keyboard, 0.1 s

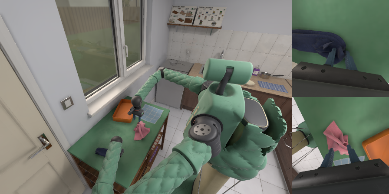R -59 842 826, 0 100 0, -89 0 46, 42. L -221 1008 572, -15 99 5, 93 16 -34, 29. Base. Camera 1824, 1 58 81, 100 -2 0

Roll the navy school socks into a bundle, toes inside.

L> a1 w1 x9
